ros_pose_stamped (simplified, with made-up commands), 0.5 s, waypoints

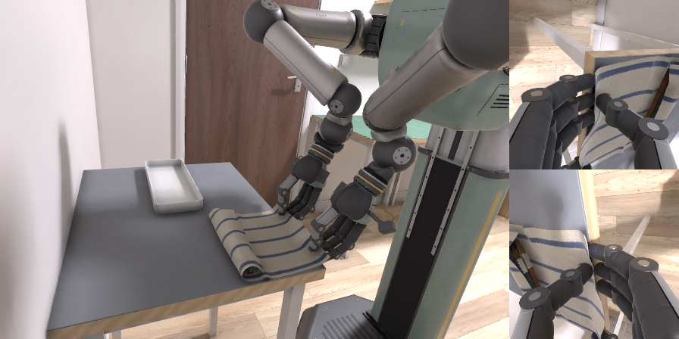R 396 -50 19, 49 8 -87, -87 4 -49, 0, tips 0 -10 145, 23 3 147, 0 8 147, -23 8 147. L 399 99 21, 50 -7 -86, 87 5 49, 0, tips 0 11 145, 23 -8 146, 0 -6 147, -23 -2 147. Base. Camera 751 528 380, -38 -85 -36, -92 37 9
right_pose: {position: {x: 0.3955, y: -0.0505, z: 0.0188}, orientation: {x: -0.676, y: 0.690, z: -0.149, w: 0.211}}
right_gripper: {position: 0.0003}
right_thumb: {thumb_x: 0.0000, thumb_y: -0.0104, thumb_z: 0.1446}
right_index: {index_x: 0.0230, index_y: 0.0026, index_z: 0.1469}
right_middle: {middle_x: 0.0000, middle_y: 0.0076, middle_z: 0.1468}
right_ring: {ring_x: -0.0230, ring_y: 0.0081, ring_z: 0.1466}
left_pose: {position: {x: 0.3985, y: 0.0995, z: 0.0206}, orientation: {x: 0.672, y: 0.694, z: 0.154, w: 0.210}}
left_gripper: {position: 0.0000}
left_thumb: {thumb_x: 0.0000, thumb_y: 0.0111, thumb_z: 0.1452}
left_index: {index_x: 0.0230, index_y: -0.0078, index_z: 0.1464}
left_middle: {middle_x: 0.0000, middle_y: -0.0065, middle_z: 0.1468}
left_ring: {ring_x: -0.0230, ring_y: -0.0024, ring_z: 0.1469}
base: {forward: 0.0000, left: 0.0000, turn_left: 0.000}

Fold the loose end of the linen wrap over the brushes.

right_pose: {position: {x: 0.4007, y: -0.0481, z: 0.0328}, orientation: {x: -0.694, y: 0.697, z: -0.100, w: 0.149}}
right_gripper: {position: 0.0000}
right_thumb: {thumb_x: 0.0000, thumb_y: -0.0043, thumb_z: 0.1432}
right_index: {index_x: 0.0230, index_y: -0.0014, index_z: 0.1458}
right_middle: {middle_x: 0.0000, middle_y: 0.0009, middle_z: 0.1455}
right_ring: {ring_x: -0.0230, ring_y: 0.0029, ring_z: 0.1458}
left_pose: {position: {x: 0.4027, y: 0.0969, z: 0.0346}, orientation: {x: 0.688, y: 0.702, z: 0.107, w: 0.149}}
left_gripper: {position: 0.0002}
left_thumb: {thumb_x: 0.0000, thumb_y: 0.0021, thumb_z: 0.1426}
left_index: {index_x: 0.0230, index_y: -0.0015, index_z: 0.1456}
left_middle: {middle_x: 0.0000, middle_y: 0.0002, middle_z: 0.1454}
left_ring: {ring_x: -0.0230, ring_y: 0.0026, ring_z: 0.1458}
base: {forward: 0.0001, left: -0.0001, turn_left: 0.000}
